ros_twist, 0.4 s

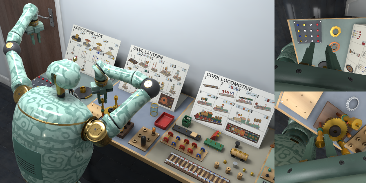R 375 -59 184, 0 0 -100, 75 -67 0, 21. L 516 579 284, -1 0 -100, 97 -26 -1, 28. Base. Camera -683 -953 1299, 67 43 -60, 55 -84 2

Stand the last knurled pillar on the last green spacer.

right_twist: {linear: {x: -0.001, y: -0.001, z: -0.022}, angular: {x: 0.00, y: 0.00, z: -0.55}}
right_gripper: {position: 0.000}
left_twist: {linear: {x: 0.000, y: 0.000, z: 0.000}, angular: {x: 0.00, y: 0.00, z: 0.00}}
left_gripper: {position: 0.028}
cmd_vel: {linear: {x: 0.000, y: 0.000}, angular: {z: 0.000}}
